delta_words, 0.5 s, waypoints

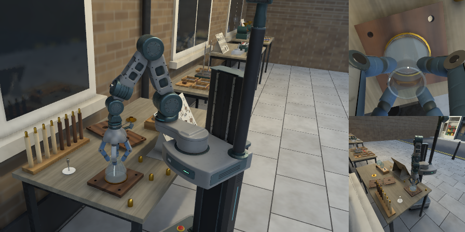R -232 706 1144, 0 100 0, 8 0 -100, 47, tips 0 -33 156, 33 0 156, 0 33 157, -33 0 157. Base. Camera 835, 2 39 92, 100 -6 0

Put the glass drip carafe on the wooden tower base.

R right 0 open 9t500495500i505500500m500505500r495500500 B500500500
